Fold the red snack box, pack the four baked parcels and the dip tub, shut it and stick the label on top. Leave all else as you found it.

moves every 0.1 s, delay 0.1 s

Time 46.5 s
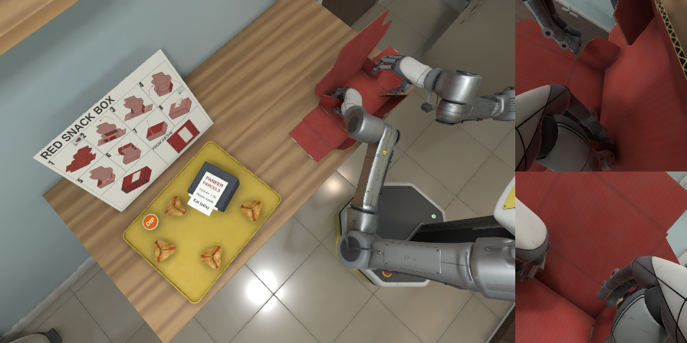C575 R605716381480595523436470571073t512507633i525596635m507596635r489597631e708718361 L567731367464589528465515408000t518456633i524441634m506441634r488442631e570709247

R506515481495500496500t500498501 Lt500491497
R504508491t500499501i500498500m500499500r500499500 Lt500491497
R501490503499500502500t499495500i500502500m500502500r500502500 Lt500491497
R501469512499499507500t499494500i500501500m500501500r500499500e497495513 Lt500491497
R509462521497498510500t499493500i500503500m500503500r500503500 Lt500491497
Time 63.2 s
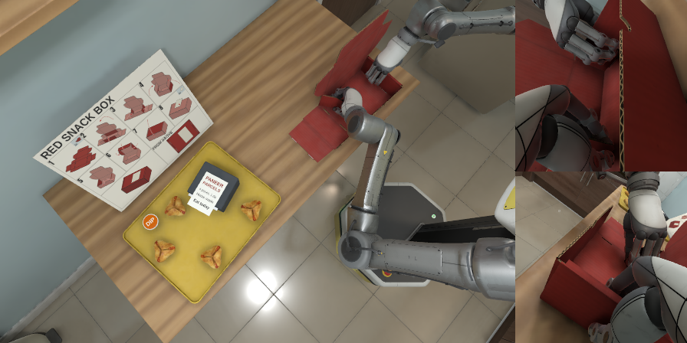C575 R607730394499600500426499433003t518543631i524562634m506563633r489563630e709677407 L567731367464589528465515408000t518456633i524441634m506441634r488442631e570709247

Rt503529486 L500505499
Rt503529486 L500500499498502499500t500500499i500501500m500500499r500501500
Rt503529486 L500494499499508498500t500501500i501500500r500500499
Rt503529486 L500488499501515498500t500501500i500498500m500498500r500498500
Rt503529486 L500484499502518498500t499504500i500495500m500495501r500494500
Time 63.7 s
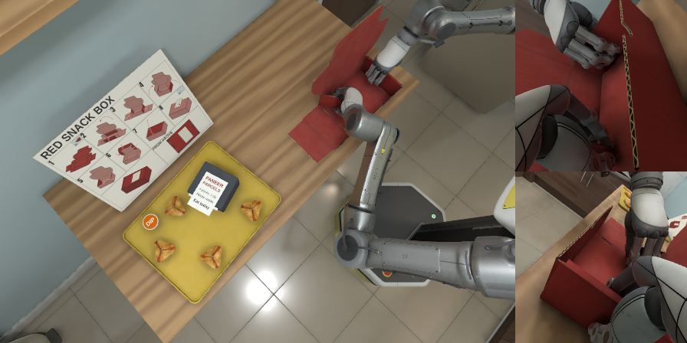C575 R606730394499600500426499432003t518543631i524562634m506563633r489563630e709677407 L568730367467590529459514410002t517458633i524440634m506440633r488442631e567707247

Rt503529486 L500484498502519498500t500501500i500497500m500497501r500497500
Rt503529486 L501489499501518497500t499505500i500495500m500495500r500495500
Rt503529486 L502494500501517497500t499504500i500498500m500497500
Rt503529486 L502496501501516498500t498510501i500494501m500493501r500491500
Rt503529486 L502496501501516498500i501496501m500496501r500495500
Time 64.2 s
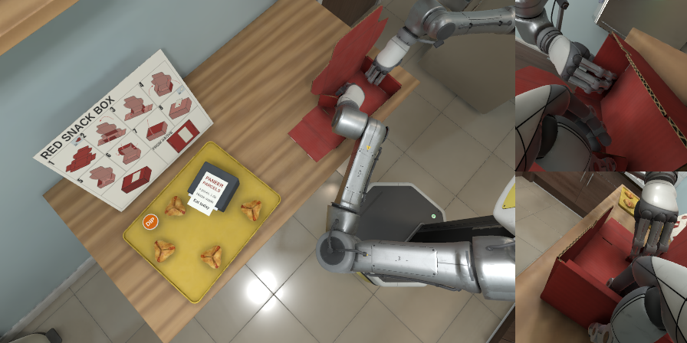C575 R606730394499600500426499432003t518543631i524562634m506563633r489563630e709677407 L570724368481590540433518428015t516465633i524434634m506434634r488434631e552693245

Rt503529486 L502497502501516498500t498510501i501493501m500494501r501493500
Rt503529486 L503497503502515499500t499506500i500496500m500497500r501497500
Rt503529486 L505497507502515500500t499507500i500494500m500495500r500495500
Rt503529486 L504498511502515501500t499503500i500497500m500498500r500498500
Rt503529486 L503500517504515504500t499505499i500495500m500495500r500495500
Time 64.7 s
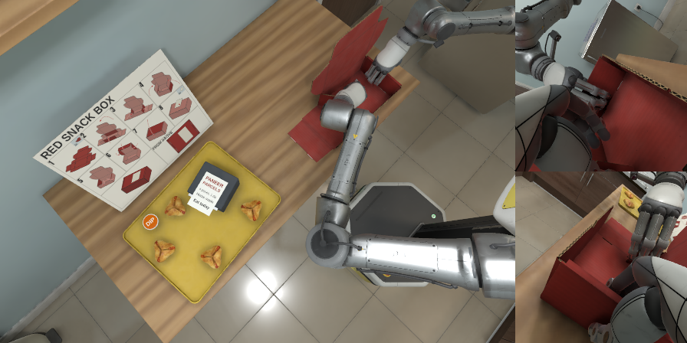C575 R606730394499600500426499432003t518543631i524562634m506563633r489563630e710677407 L572722370493588546416520449036t514478634i525425635m506426635r489425631e543681249

Rt503529486 L501501520506513506500t499505499i500495500m500494500r500494500
Rt503529486 L500501514504508504500i500496500m500495500r500495500
Rt503529486 L500498505501501501500t500498500i500501500m500501500r500501500
Rt503529486 L503492498497494496500i500501500m500501500r500502500
Rt503529486 L507484495495489491500t501491500i500504500m500502500r500502500
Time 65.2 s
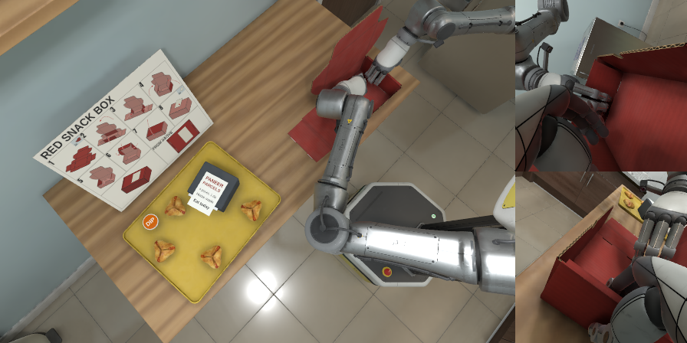C575 R606730394499600500426499432003t518543631i524562634m506563633r489563630e709677407 L573721377495586552409517461044t513482633i525421635m506421635r489421631e542678257

Rt503529486 L508480495495486489500t501487499i500506499m500503499
Rt503529486 L508480495495485489500t501486498i499507499m500504499
Rt503529486 L509481495495485489500t500488498i499507499m500504499
Rt503529486 L510483494495485489500t499507501i500496501m500498501
Rt503529486 L513486492496485490500t498510502
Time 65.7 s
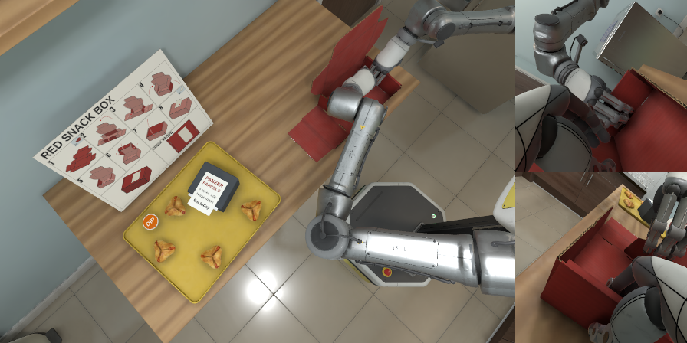C575 R606730394499600500426499432003t518543631i524562634m506563633r489563630e710677407 L578712374500591542427528438022t516465632i524429634m506426634r489422631e543680254

Rt503529486 L516489491498485490500t499505502i501498501m500500501r500502500
Rt503529486 L519493488500484491500i500501500m500501500r500504500
Rt503529486 L522497487501484491500t500493499i500504499m500502499
Rt503529486 L523499485502484491500t500499500i500501500m500502500
Rt503529486 L524500485502484492500t500496499i500502500m500501500
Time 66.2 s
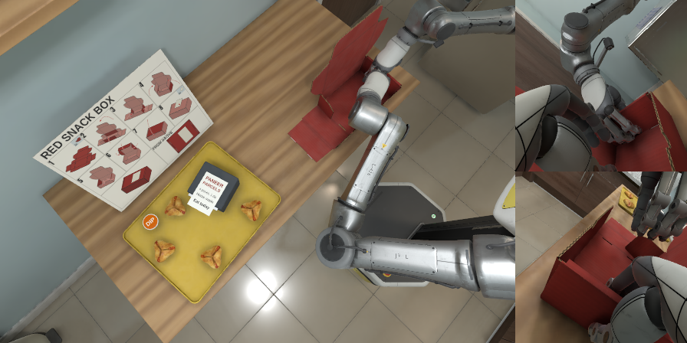C575 R606730394499600500426499432003t518543631i524562634m506563633r489563630e710677407 L588707368504591540452537420028t515470634i524427635m506425635r489425631e552693248

Rt503529486 L525501485503483492500t500502501i500500501
Rt503529486 L526501487503483492500m500501500
Rt503529486 L526501490503483492500
Rt503529486 L528502495503483494500t500501500
Rt503529486 L532503505503483496500
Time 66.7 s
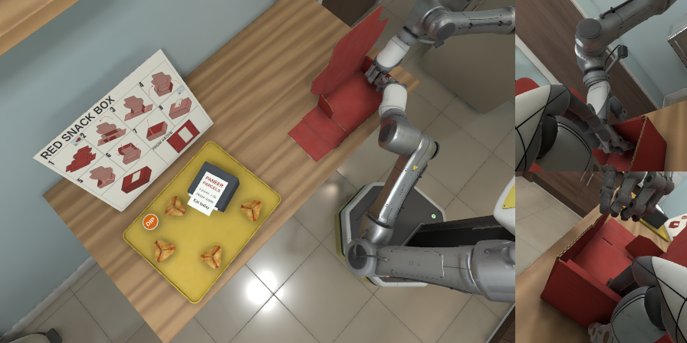C575 R606730394499600500426499432003t518543631i524562634m506563633r489563630e709677407 L600707362504589546485546413029t515472635i525427636m506427635r489426631e577713241

Rt503529486 L536504515503482498500e570523518
Rt503529486 L539505524504482499500e557514524
Rt503529486 L539507527505483501500e540507524
Rt503529486 L531514523504487501500e521503517
Rt503529486 L521519515503491501500e507500508
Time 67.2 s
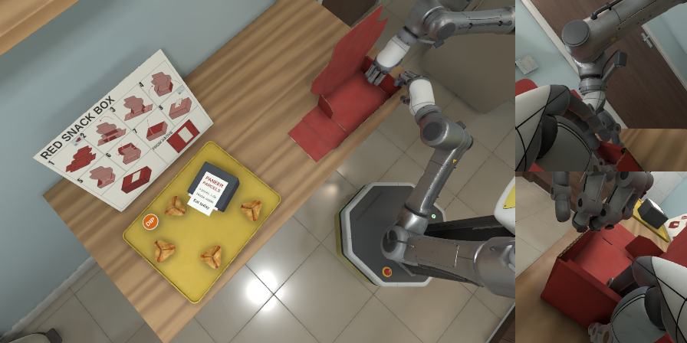C575 R606730394499600500426499432003t518543631i524562634m506563633r489563630e709677407 L618709371492585552513552416029t515472634i525427636m506427635r489426631e607723250

Rt503529486 L510514506e500500502
Rt503529486 Le498500501
Rt503529486 L500501500
Rt503529486
Rt502526488i498485494m500494497r499498499 L498500501
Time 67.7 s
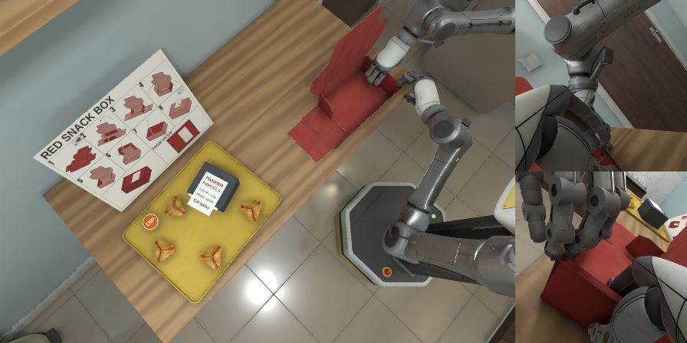C575 R606730394499600500426499432003t518543631i524562634m506563633r489563630e709677407 L622714374488584553517554418029t515472634i525427636m506427635r489426631e609723252

Rt501518493i499490496m500496499r499499500 L494501503
Rt500512496i499493498m500498500 L491502506
Rt500508498i499495499m500499500r500500501 L489502508
Rt500506499i499497499m500500501 L490503508
Rt500504499i500498499 L495508504
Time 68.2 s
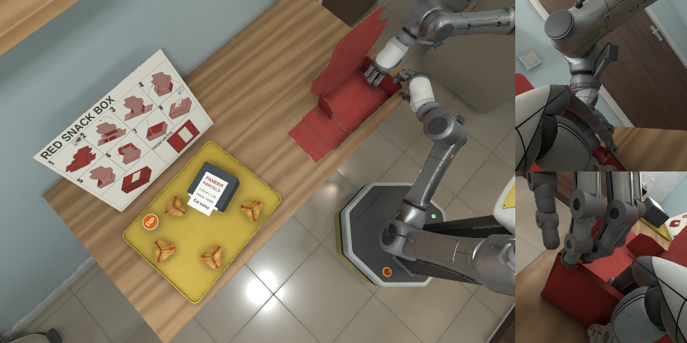C575 R606731394500600499426499433005t517542632i524563634m506563634r488564631e709677407 L619715377488584553517554418029t515472634i525427636m506427635r489426631e607723253

Rt500503499i500499499m500501500r500499500 L499513500
Rt500502499i500499500 L500516498
Rt500501500i500500501m500501500 L499520499
L499518500m500504502
Rt500502500i500501501 Lm500506502
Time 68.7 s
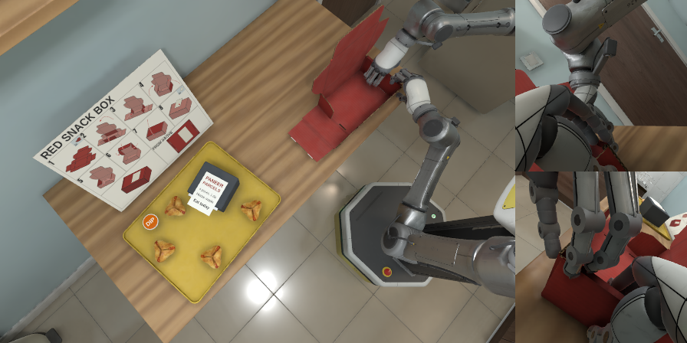C575 R606731394500600500426500433007t517540633i524563634m506565634r488563631e709678407 L618718377488582555517557419032t515472634i525427636m506421633r489426631e608723251

hold
Rt500503499r500499500 Li500500499
Lm500509502
hold
Lm501510503e490498503
Lm500511503e467492507
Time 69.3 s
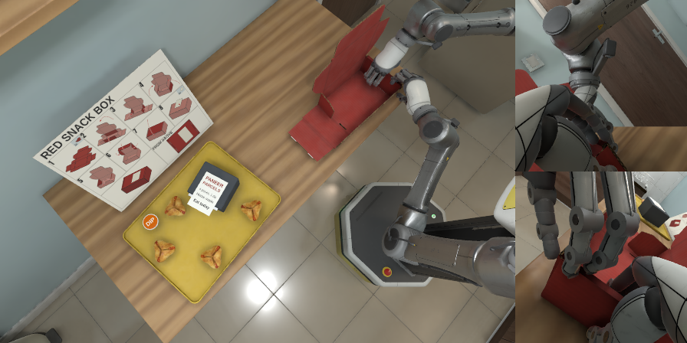C575 R606731394500600500426499433008t517540633i524562634m506565634r488563632e709678407 L618718377487582556516557420033t515472634i525426635m506420634r489426631e608723251

Lm500513502e446484513
Rr500499500 Lm499515500e437477518
Lm499516499e438472522
Lm499517499e441467525
L497517502m499518498e446463528
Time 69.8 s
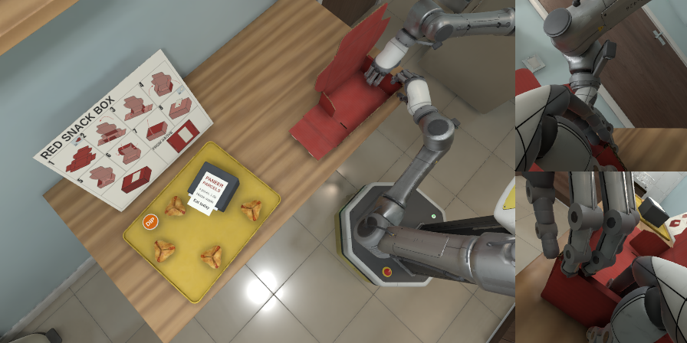C575 R606731394499600500426499433008t517539633i524562634m506565634r488562632e709678407 L619717377487581557516558420032t515472634i525426635m507421637r489426631e585715257

Lm499519498e451459531
Lm499519497e456456534
Lm499520496e461453536
Lm499521496e468451538
Lm499522495e474449539
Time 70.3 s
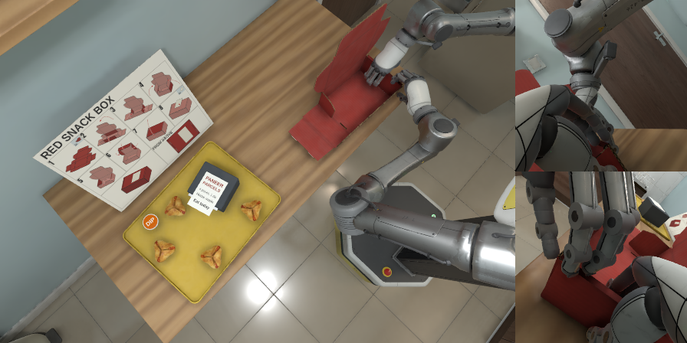C575 R606731394500600500426499433008t517539633i524562634m506565634r488562632e709678407 L619717377487581558516559421032t515472634i525426635m506422637r489426631e561695273

Le480447541
Lm500522495e487446542
Lm500522495e494446542
Lm500523495e501447542
Lm500523495e507447542
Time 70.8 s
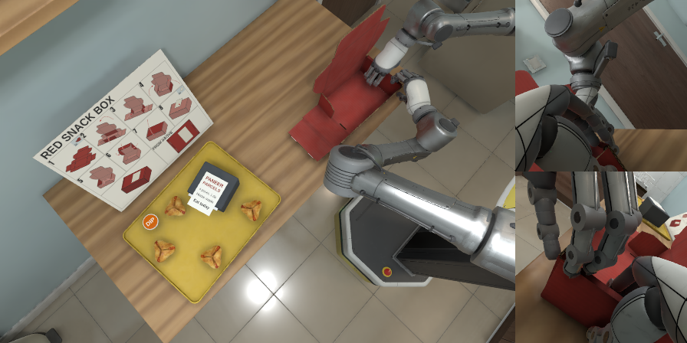C575 R606731394500600500426500433008t517539633i524562634m506565634r488562632e709678407 L618717378488581558516559421031t515472634i525426635m506423636r489426631e552668293

Lm500524495e509462531
Lm499524494
L498517500m499525494
hold
Lm499525494
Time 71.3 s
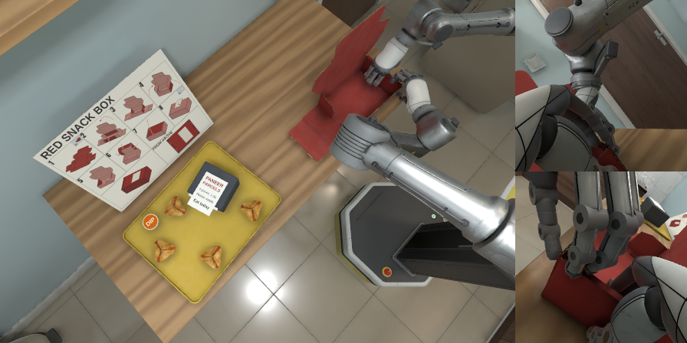C575 R606731394500600500426499433008t517539633i524562634m506565634r488562632e709678407 L618717378487581557517559421031t515472634i525426635m507424635r489426631e554652305

Rt501507498m500499500r500499500 L500515499
Rt502518493i500495498m500496499r500497499 L503500495e499492502
Rt504530486i499487495m500492497r500495498 L505485488t500502500i500498501m500522495r500498500e495484501
Rt504534483i498484493m500491496r500494498 L498481476496503499500t499506500i500494501m501515495r500494500e485479491
Rt504533483i497483493 L487483464498506499500t499509500i500491500m501487502r500491500e474477477
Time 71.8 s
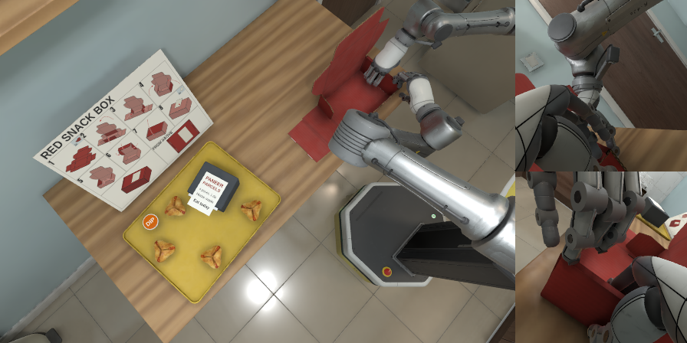C575 R606732394500600499426499433004t517542632i525562634m507563634r488562632e709678407 L619713375488583554517555418022t515473634i525425636m506445631r489425631e554649305

Rt504533483 L476489457498508499500m500476504e467476464
Rt504532483r500493497 L471494456498509499500m500479503e466479455
Rt504533483 L468496458498510500500m500487501e463484441
Rt504533483 L467497460498511500500t500498500i500502500m500496500r500502500e463489427
R500506498t504533483m499492497r501494498 L464499462498512499500t500501500i500499500m500496500r500499500e467489417
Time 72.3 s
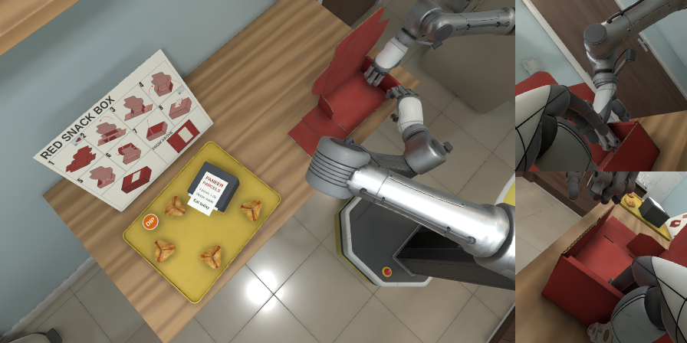C575 R606732394500600499426499432003t517543632i524562634m507562634r488562632e709678407 L606709355497585553504553415047t513481634i525417635m506419635r489416631e538639286

R500509498t504533483 L461501464498514499500t499505500i500495500m500494500r500495500e475481418
R501513498t504533482 L458506468498514500500t499509500i500491500m500491500r500491500e483476427
R501516499t504532483i498482492 L456512473498513500500e491481438
R501516499t504532483e498505498 L456519478498511499500e496492448
Rt504532484i497483493r500494498e498503498 L458522481498508499500e499497460
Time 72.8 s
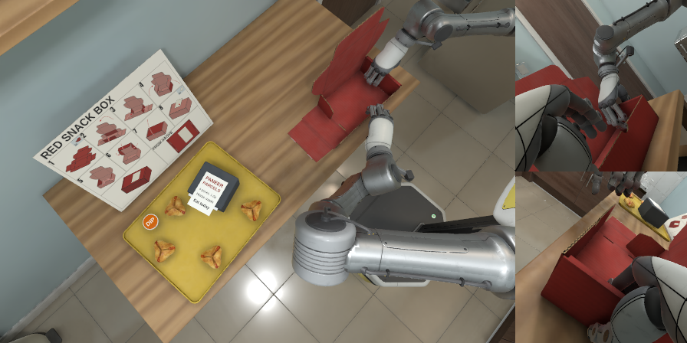C575 R606732394499600499426499433003t517542633i525561633m506561634r489561631e709678406 L587711338508586550485551415063t512488634i525409635m506410635r489409631e527631249

Rt504533483 L471516488498505500500e500498477
Rt504533484m500493497 L487508496
Rt504533484
Rt504533483 L500500501
Rt504533483
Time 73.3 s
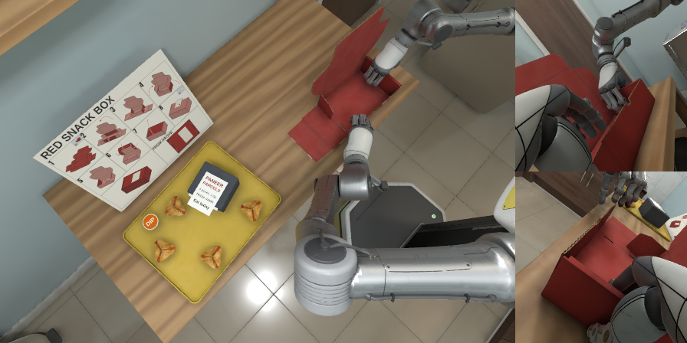C575 R606732394499600499426499432003t517541633i523560633m506561633r489561631e709677407 L578717334511587549480550416064t512489634i525409635m506409635r489408631e526630238

Rt504533483 Le502515483
Rt504533483 Le506533468
Rt504533483 L499501500e509541461
Rt504533483 Le511540464
Rt504533483 Le514541467
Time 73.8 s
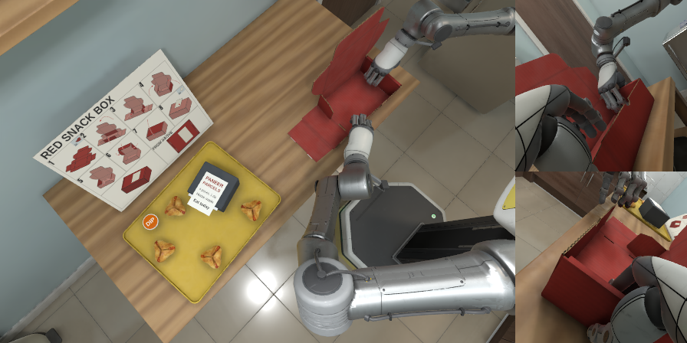C575 R606732394499600499426499432003t517541633i523560633m507561633r489561631e709677407 L578717334511587548480549415064t512489634i525409635m506409635r489408631e528640228

Rt504533483 Le514536473
Rt504533483 Le514532478
Rt504533483 Le512526483
Rt504533483 Le511522486
Rt504533483 Le509518489
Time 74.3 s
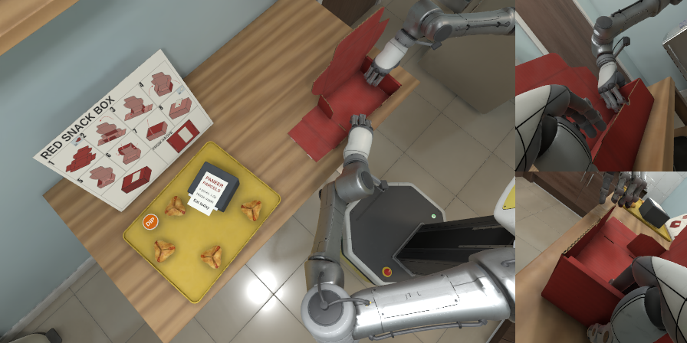C575 R606732394499600499426499432003t517541633i523560633m507561633r489561631e709677407 L577717334511587548480549415064t512489634i525409635m506409635r489408631e535656215

Rt504533483 L500500501e509516490
Rt504533483 Le509516491
Rt504533483 Le509515492
Rt504533483 Le509515492
Rt504533483 Le509514492
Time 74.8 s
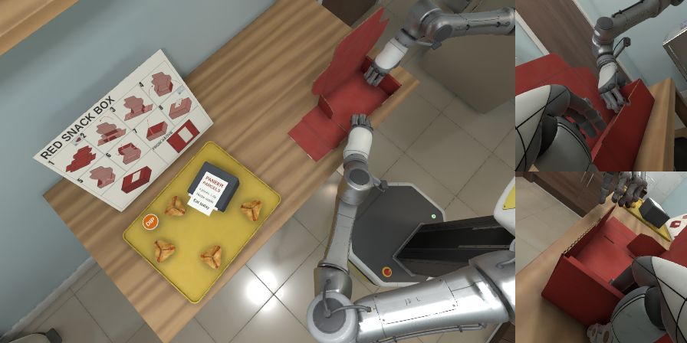C575 R606732394499600499426499432003t517541632i523560633m507561633r489561631e709677407 L577717334512587548480550416064t512489634i525409635m506409635r489408631e539664211

Rt504533483 Le510515493
Rt504533483 Le510515493
Rt504533483 Le511516493
Rt504533483 Le510514494
Rt504533484
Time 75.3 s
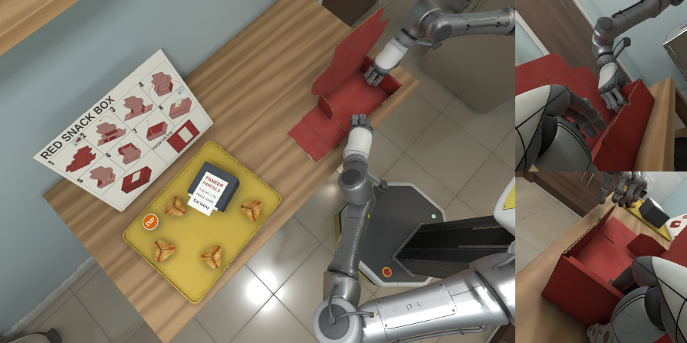C575 R606732394499600499426499432003t517541632i523560633m507561633r489561631e709677407 L578717334512587548480550416064t512489634i525409635m506409635r489408631e544671207

Rt504533484
Rt504533483
Rt504533483
Rt504533483
Rt504533483 Le506508497
Rt504533483 Le512516494
Rt504533483 Le517522494
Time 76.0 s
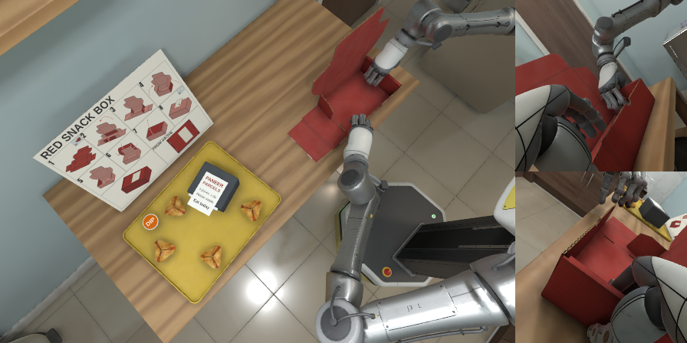C575 R606732394499600499426499432003t517541632i523560633m507561633r489561631e709677407 L577717334511587549480550416064t512489634i525409635m506409635r489408631e546674206

Rt504533483 Le519525494
Rt504533484 Le523528495
Rt504533483 Le527532496
Rt504533483 Le532535498
Rt504533483 Le538539501
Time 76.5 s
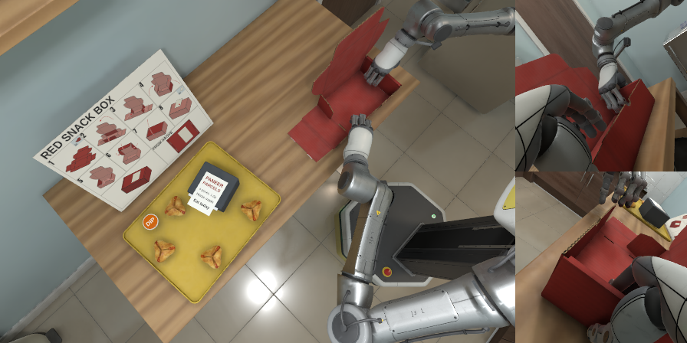C575 R606732394499600499426499432003t517541632i523560633m507561633r489561631e709677407 L577717334512587549480550416064t512489634i525409635m506409635r489408631e556687203

Rt504533483 Le543542506
Rt504533483 L500500501e549544512
Rt504533483 Le554544518
Rt504533483 Le559542525
Rt504533484 Le560538532
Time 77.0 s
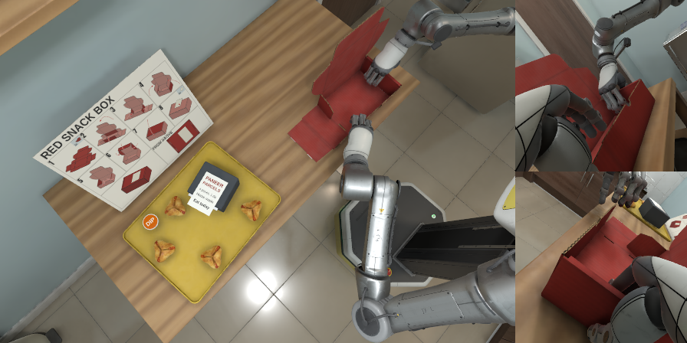C575 R606732394499600499426499432003t517541632i523560633m507561633r489561631e709677407 L578717334512586549480550416064t512489634i525409635m506409635r489408631e579708207

Rt504533484 Le542524525
Rt504533483
Rt504533483
Rt504533483
Rt504533483
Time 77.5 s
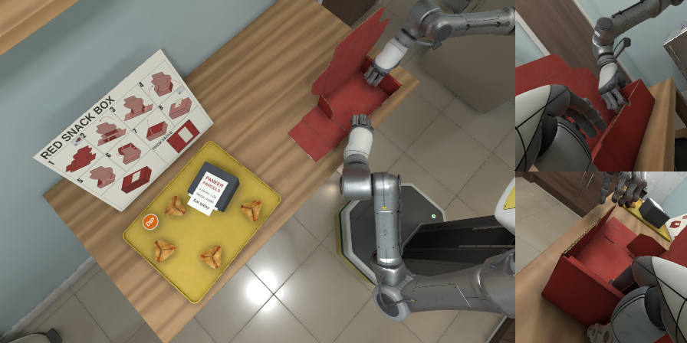C575 R606732394499600499426499432003t517541632i523560633m507561633r489561631e709677407 L578717334511587549480550416064t512489634i525409635m506409635r489408631e596718216

Rt504533483 L496501505
Rt504533484 L487502516500502500500
Rt504533484 L480502527500506500500
Rt504533484 L479501533500510500500e461490532
Rt504533483 L486499535499512500500
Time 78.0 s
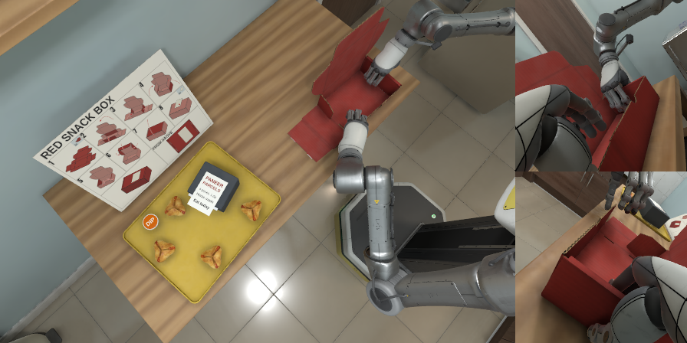C575 R606732394499600499426499432003t517541632i523560633m507561633r489561631e709677407 L574717340513587548477550416064t512489634i525409635m506409635r489408631e589717221

Rt504533483 L498498537498511501500
Rt504533483 L509498536495509501500
Rt504533483 L520500532491508498500
Rt504533483 L525501526487506496500
Rt504533483 L526502519484503495500t500497499
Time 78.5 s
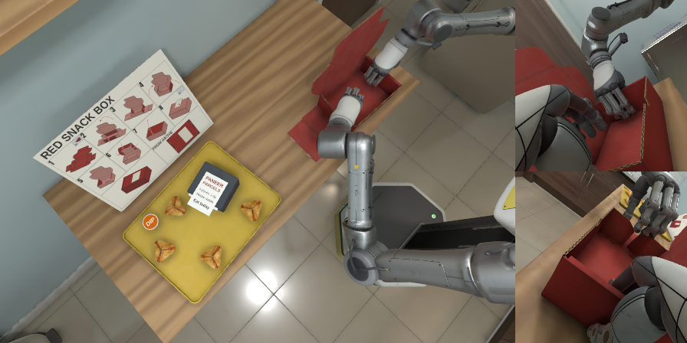C575 R606732394499600499426499432003t517541632i523560633m507561633r489560631e709677407 L574717357522590538462544419066t512491634i525409635m506409635r489408631e574712241

Rt504533483 L526503512483501495500e497495531
Rt504533483 L526505506482501494500e500497526
Rt504533483 L522505502485500494500t500497500
Rt504533484 L512503500492500496500
Rt504533484 L500494499498499499500t500501500i500498500m500498500r500498500
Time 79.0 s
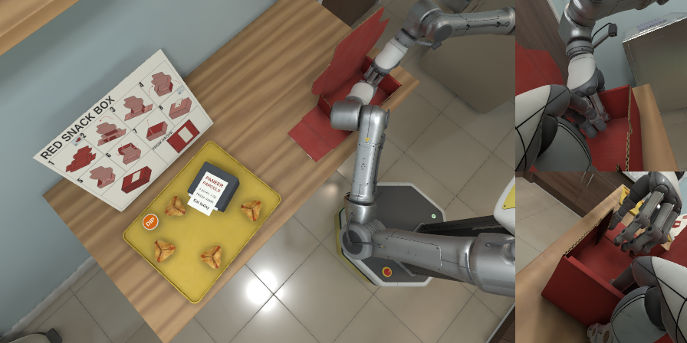C575 R606732394499600499427499432003t517541632i523560633m507561633r489561631e709677407 L588719362532594510462522410064t512489633i525409635m506409635r489408631e573709255

Rt504533483 L488477497503495500500t500502500i500497500m500497500r500497500
Rt504533483 L477466493506491500500t500498500i500503500m500503500r500503500
R501515499501501499500t504533483 L468468485507490498500t500493500m500503500
Rt504533484 L462479477506490496500t501481499i500510500m500506500
Rt504533484 L459491471505490494500t502471496i499516499m500508499e500503466
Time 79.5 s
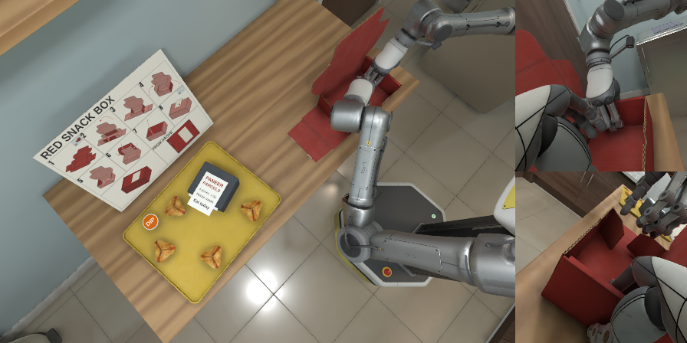C575 R606732394499600499426499432003t517541632i523560633m507561633r489561631e709677407 L581708359532593517471527408061t512487633i525410635m506410635r489410631e570708252

Rt504533483 L458499468505490492500t499505500i500499500m500501500e504504465
Rt504533483 L458501467504490492500e504503465
Rt504533483 L458503467504490492500t497518502e503501467
Rt504533483 L458505468503490493500e503501469
Rt504533483 L459509468503491492500m500499500e504500473
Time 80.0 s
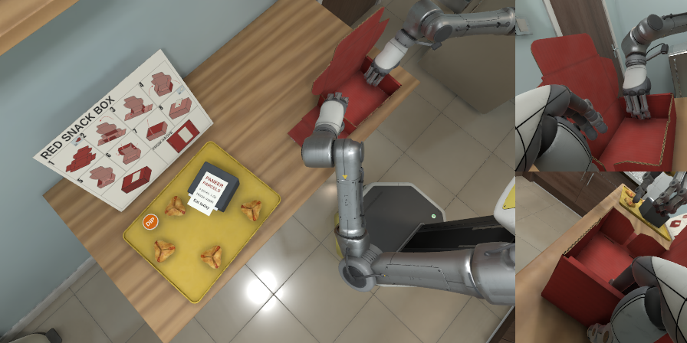C575 R606732394499600500426499432003t517541632i523560633m507561633r489561631e709677407 L560706344539587531492537407056t513485634i525412635m506412635r489411631e570709234

Rt504533483 L460514470503492491500e505500477
Rt504533483 L461520472502492491500
Rt504533483 L462525473501493491500
Rt504533483 L463527473501493491500
Rt504533483 L464528473502493491500
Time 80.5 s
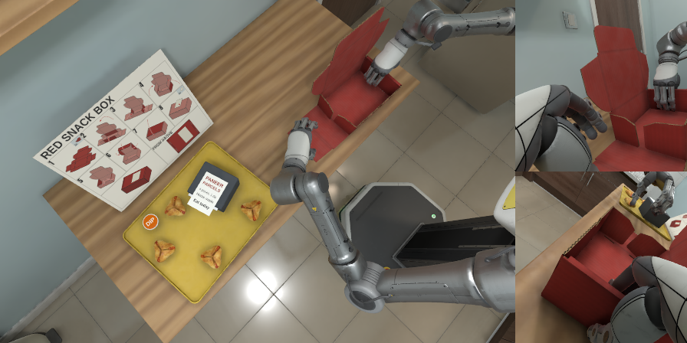C575 R606732394499600500426499432003t517541632i523560633m507561633r489560631e709677407 L540713329546578542512541410059t512487634i525412635m506412635r489411631e573709222

Rt504533483 L470524478501494492500
Rt504533483 L483513488
R502515500t504533483
Rt504533483 L500500501500500500500
Rt504533483
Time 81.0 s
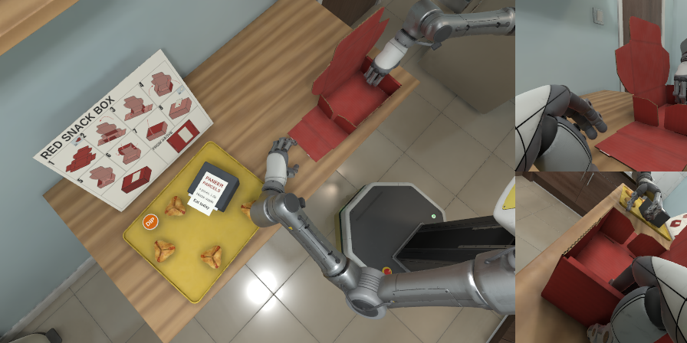C575 R606732394499600500426499432003t517541632i523560633m507561633r489560631e709677407 L528722320551572547523541412059t512487634i525412635m506412635r489411631e572708219

Rt504533484
Rt504533483
Rt504533483
Rt504533483 L500501501
Rt504533483
Rt504533483 L500501501
Rt504533483
Rt504533484
Rt504533484 L500500501
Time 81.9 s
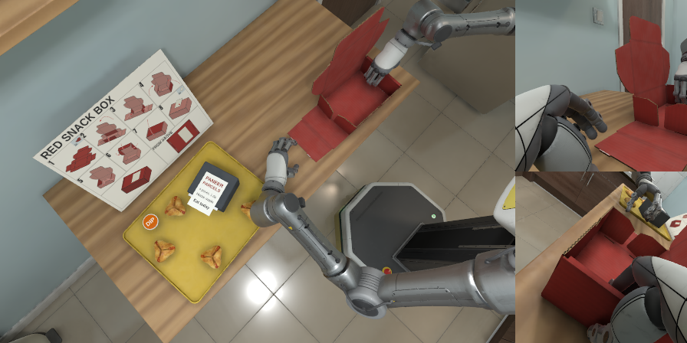C575 R606732394499600500426499432003t517541632i523560633m507561633r489560631e709677407 L528722320551572547523541412059t512487634i525412635m506412635r489411631e573708220

R503515501496500504500t504533483
R504514502491500509500t504533483
R505513503488501512500t504533484
R505512502488501513500t504532484
R505511502488501513500t504531484
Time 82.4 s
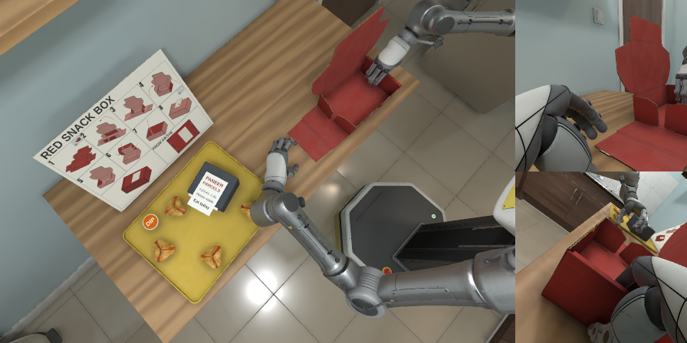C575 R606732394486598487428481433003t518543632i523562634m507562634r489562632e713679405 L528723320551572547523541412059t512487634i525412635m506412635r489411631e573708220

R504510502487501513500t503530485
R504509502487501513500t503530485
R503508502487501513500t503529485
R503507501487501514500t503529485i499480491
R503506501487501514500t503528486 L501500500
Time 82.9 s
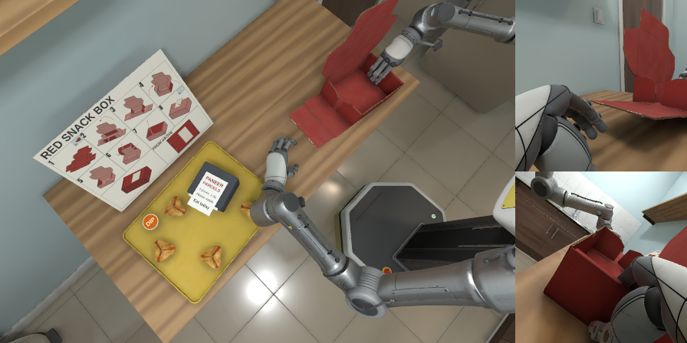C575 R607732395464587467436451441003t518545631i523564635m507564635r489563632e719687399 L528723320551572547523541412059t512487634i525412635m506412635r489411631e573708220

R502505500491500510500t503528486 L506501505
R501504499495500504500t503528486 L513502511
R500504498t503528486 L517504516
Rt503528486 L518504517
R499504497504500495500t503528485 L518504516
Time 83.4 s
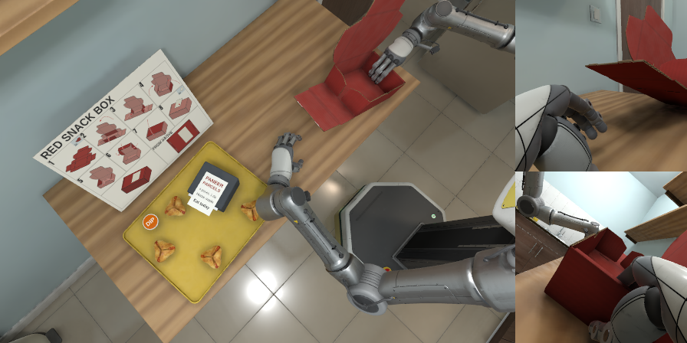C575 R607732396454579459442438447003t518545631i524565635m507564635r489562632e719693395 L533724325551572547523541412059t512487634i525412635m506412635r489411631e575710221

R498504496510500489500t503528485 L518503515500501500500t500501500i500499500m500499500r500499500
R497504495513500486500t503528485 L513501510
R497504495513500485500t503528486i498478490m499490495 L507499505500501501500e504503505
R497504495513500485500t503528486 L504497501t500502500i500498500m500498500r500498500
R497505495514500485500t503528486e488481515 L504496500500500501500t500501500m500499500r500499500
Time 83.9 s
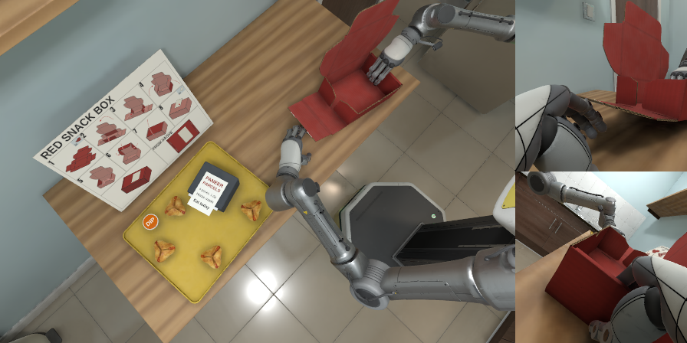C575 R606732395472592474432462438002t518545631i525565635m506564634r489562632e718686400 L539725330551572546522541411060t512487634i525411635m506411635r489410631e578712224

R497506495514500485500t503529485m500491496 L503496499500500501500t500503500i500496500m500497500r500497500
R497508495514500484500t504530484i496479491m500492497r500495498 L503497500500501501500t500501500i500498500m500499500r500499500
R498509495514500484500t504530484 L503496501500501501500t499503500i501495500m500497500r500497500
R498509495514500484500t503530484i496481492m499492496r500494498 L503496501500501501500t500501500i501497500m500499500r500499500
R499511495514500484500t503531484i495481492 L503496500t499503500i501494500m500497500r500497500
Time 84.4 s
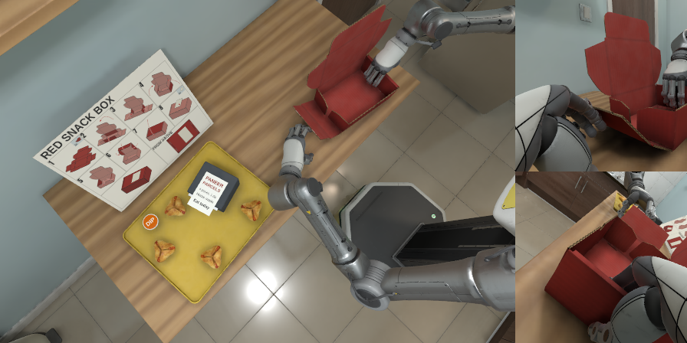C575 R605732394497600498426496433003t517543632i527563634m507562634r489560631e711677407 L541723330551573546521541411067t512490634i525407636m507407635r489407631e578712224

R499512496514499484500t504532484 L503496500500501501500t500502500i501497500r500499500
R500512498511499489500t504533483r500498499 L504497501t499504500i500495500m500497501r500497500
Rt504534483 L503497502500501502500
Rt504535482m500495498 L503497501m500499500
R503511501501500499500t504535482 L502498501
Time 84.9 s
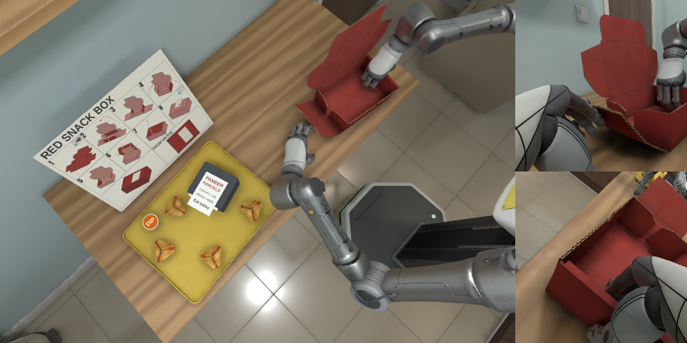C575 R605732393514598513427519434004t517539633i523559632m506559632r489558630e701673409 L542721330550574545519542411076t511494634i525401636m507404636r489404631e578712223

Rt504535482 Li501500500
Rt504535483
Rt504535482 L501499501t500501500i501499499m500498500r500498500
Rt504535482r500499499 L502495508499505503500
Rt504535482 L504489516499511507500t500502500m500497500r500497500
Rt504535482r500498499 L505485521499515510500i500498500
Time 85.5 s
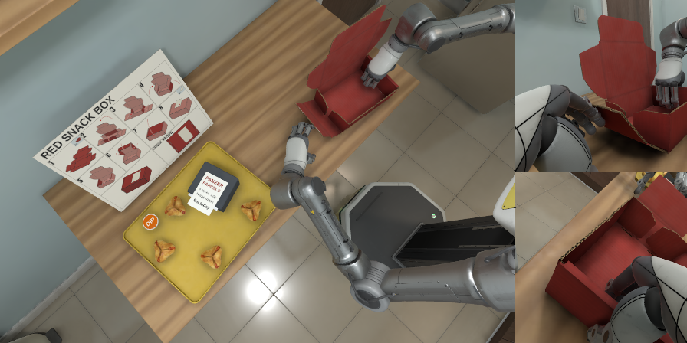C575 R605732393515598513427520434004t517539633i523559632m506559633r489557630e700673409 L543720331550575544516541410077t511495634i525401635m507403635r489402631e577712224

Rt504535482 L508484522499515512500r500499500
Rt504535482 L514483522498514513500
Rt504535482 L521482522497512514500i501500500m500501500r500501500
Rt504536482r500498499 L524482522497511515500t500499500i500503500
Rt504536482 L524483521497512515500t500493500i500506501m500502500r500502500
